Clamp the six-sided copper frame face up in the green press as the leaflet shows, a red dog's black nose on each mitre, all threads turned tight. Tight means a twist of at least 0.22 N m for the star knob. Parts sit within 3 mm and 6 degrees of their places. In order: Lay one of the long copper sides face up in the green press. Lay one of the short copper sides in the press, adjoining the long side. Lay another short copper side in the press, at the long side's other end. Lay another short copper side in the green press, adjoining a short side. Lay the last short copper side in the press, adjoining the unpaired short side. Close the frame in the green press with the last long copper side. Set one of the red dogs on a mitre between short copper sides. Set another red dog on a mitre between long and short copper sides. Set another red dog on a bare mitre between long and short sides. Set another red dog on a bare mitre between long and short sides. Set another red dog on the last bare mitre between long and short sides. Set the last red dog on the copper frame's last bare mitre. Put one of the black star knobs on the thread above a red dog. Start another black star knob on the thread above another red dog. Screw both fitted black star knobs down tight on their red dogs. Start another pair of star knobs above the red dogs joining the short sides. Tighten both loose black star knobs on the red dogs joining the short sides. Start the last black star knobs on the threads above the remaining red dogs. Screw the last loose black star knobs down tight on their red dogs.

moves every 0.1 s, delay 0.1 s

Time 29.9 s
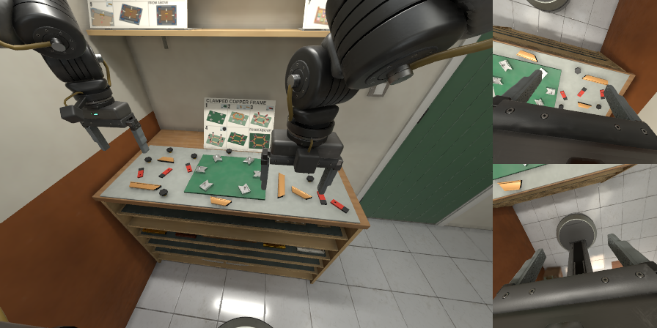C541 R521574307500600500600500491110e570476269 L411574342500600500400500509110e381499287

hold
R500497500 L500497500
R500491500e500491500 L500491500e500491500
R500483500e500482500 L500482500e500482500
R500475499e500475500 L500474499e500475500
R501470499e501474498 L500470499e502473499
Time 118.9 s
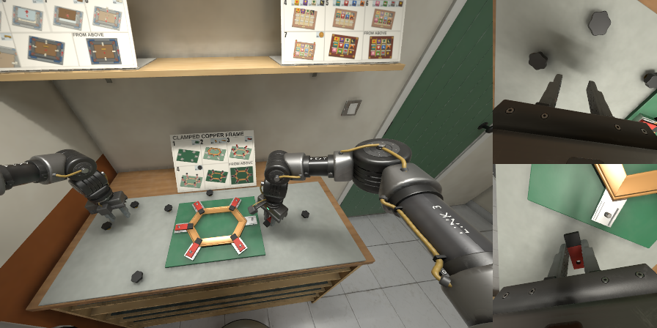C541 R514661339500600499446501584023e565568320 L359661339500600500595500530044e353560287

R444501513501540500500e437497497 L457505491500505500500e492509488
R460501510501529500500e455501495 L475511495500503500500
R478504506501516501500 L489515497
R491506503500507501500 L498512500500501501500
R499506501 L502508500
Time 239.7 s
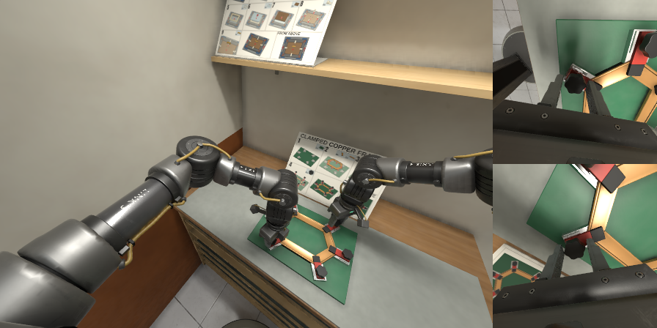C541 R589664339500600500408500460041e620558301 L521664319500600500564500577041e466571325

R500500499500433500500e503502497 L499500500500433501500e502502499
R500499500500434500500e501500499 L500499500500433501500e502502499
R500499500500434500500e501499500 L500500500500433500500e500499500
R500500500500436500500e501501499 L500500500500436500500e499501500
R499500500500447500500 L499500500500447500500
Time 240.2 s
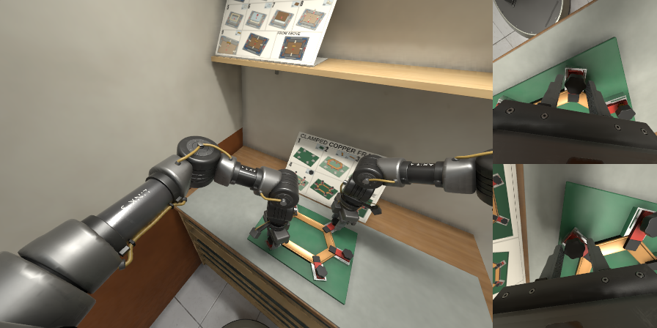C541 R589664339501600500506500400041e621558301 L521664319500600500450500587041e466571325

R499500500500462500483 L500500500500462500483
R500500500500479500500 L499500500500480500500
L500499500500492500500
hold
hold
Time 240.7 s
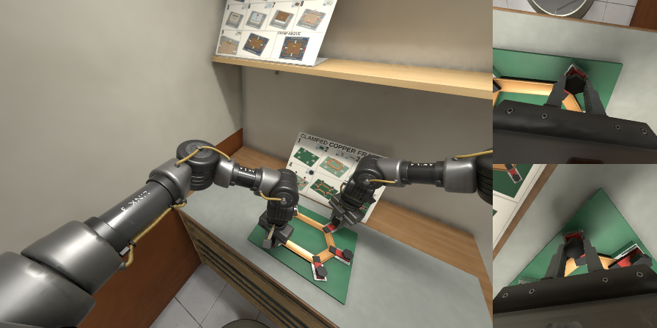C541 R589664339500600501540500408030e620557301 L521664319500600500423500564031e466573325

hold
R500499500500502500493 L500500499500502500490
R500499500500511500500 L500500499500511500500
R500499500500523500500 L500500499500523500500
R500500500500541500500 L500500499500542500500e504487500
R500500500500556500500 L500500500500556500500
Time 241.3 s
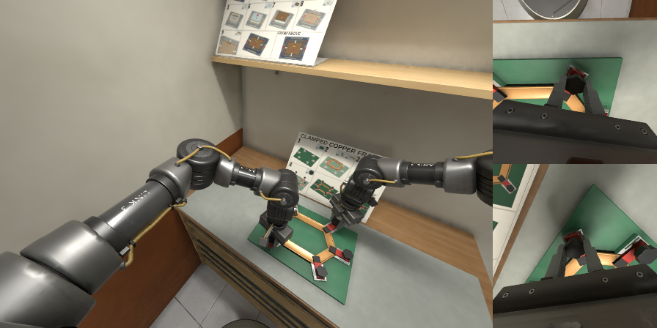C541 R589664339501600500513500401030e621559300 L521664319500600500444500583030e466571325

R500500500500564501500 L500500500500564500504
R500500500500566501500 L500500500500566500500e507482499
R500500499500567500500e504510496 L500500499500567500500
R500500499500567500500 L500500499500567500500
R500500499500567500500 L500500499500567500500
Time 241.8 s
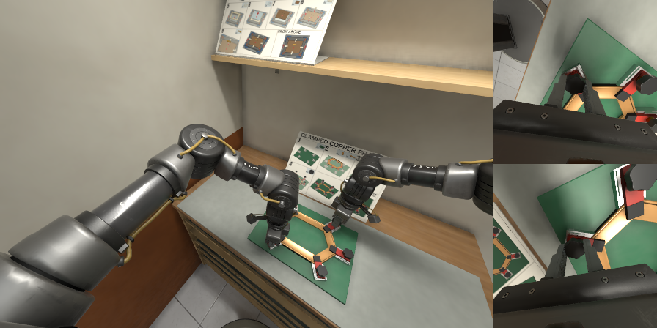C541 R589663339501600500425500434030e623563299 L521663319500600500538500593030e469563325

R499500499500567500500 L500500499500567500500e505490499
R499500499500567500500 L500500499500567500500e501498500
R499500499500568500500 L500500499499568500500e499502501
R499500499500567500500 L500500499499567500500e500501501
R499500499500567500500 L500500499500567500500e500500501
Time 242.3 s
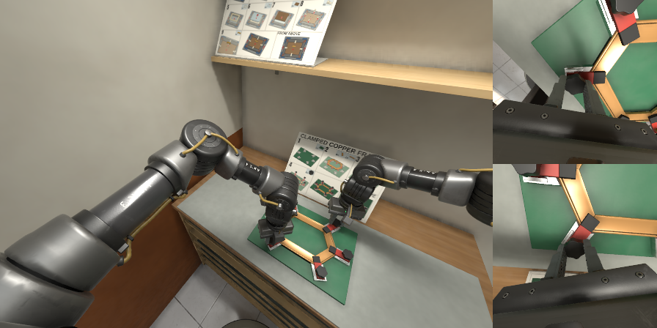C541 R589664339500600499412500548030e624570297 L521664319500600500600500496030e471559324

R499500499500567500500e502505497 L500500499500567500500e500499500
R499500499500567500500e501500499 L500500499500567500500e500502500
R499500499500567500500 L500500499500567500500e499503500
R499500500500567500500e500499500 L500500499500567500500e501500499
R499500500500567500500 L500500499500567501500e502501500
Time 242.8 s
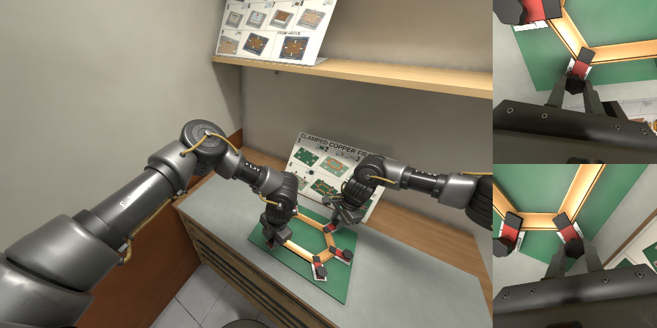C541 R589664339499600500493500600030e625571296 L521664319500600500551500414030e470559324

R499500500500567500500e500499499 L500500499500568501500e500501501
R499500500500568500500e499499501 L500500499500568500500e500499499
R499500500500567500500 L500500499500567500500e501499501
R499500500500567500500e499499501 L500500499500567500500e500499500
R499500500500565500500 L500500500500564500500e500500501
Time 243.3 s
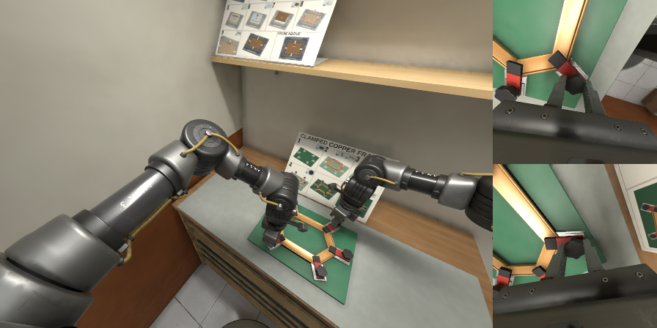C541 R589664339500600500587500550030e625572296 L521664320500600500445500417030e471559324

R499500500500553500500 L500500500500553500500
R499499500500538500511e499502501 L500500500500538500511
R500499500500521500500 L500499500500521500500
hold
R500500500
